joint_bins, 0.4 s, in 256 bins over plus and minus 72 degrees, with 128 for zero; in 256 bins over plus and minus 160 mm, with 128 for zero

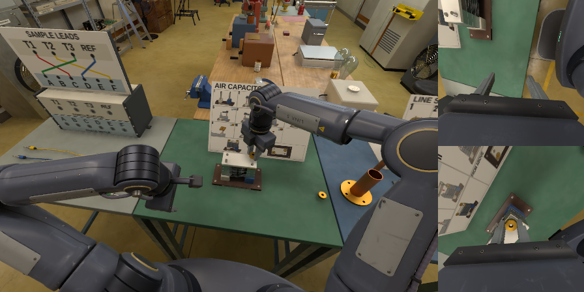R joints -6 40 32 82 143 -78 95, 488 -48 133, 0 0 -100, -75 -66 0, 24. L joints 68 40 126 134 126 -88 -15, 289 170 153, 30 -4 -95, -95 0 -30, 70. Torso joints 495. Base. Camera 52 13 629, 68 10 -73, 14 -99 0

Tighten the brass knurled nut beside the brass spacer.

124 126 121 128 132 130 162 87 128 128 128 128 128 128 128 163 128 128 128 128
